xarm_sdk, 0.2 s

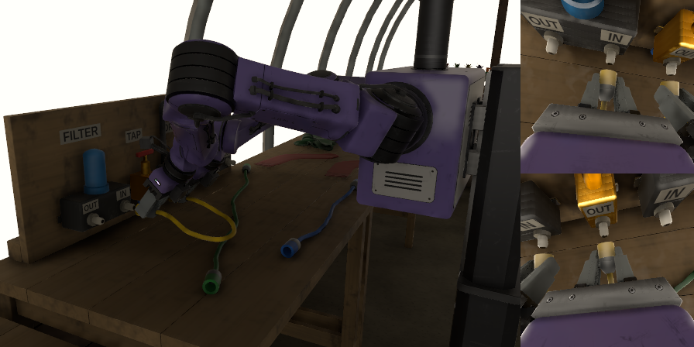R 593 109 76, 64 4 -77, 6 -100 0, 28. L 587 228 77, 64 4 -77, 6 -100 0, 28. Base. Camera -117 974 432, 47 -84 -26, -87 -49 1
right.set_servo_cartesian([593.0, 109.4, 75.9, 179.8, -39.9, 3.8])
right.set_gripper_position(257)
left.set_servo_cartesian([587.2, 228.4, 76.5, 179.8, -40.1, 3.6])
left.set_gripper_position(257)
base.move(0.0, 0.0, 0.0)

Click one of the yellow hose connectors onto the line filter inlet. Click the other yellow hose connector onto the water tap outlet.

right.set_servo_cartesian([604.2, 109.2, 76.7, 179.8, -40.3, 3.4])
right.set_gripper_position(167)
left.set_servo_cartesian([598.3, 229.2, 76.3, 179.8, -40.0, 3.7])
left.set_gripper_position(0)
base.move(-0.2, 0.0, 0.0)
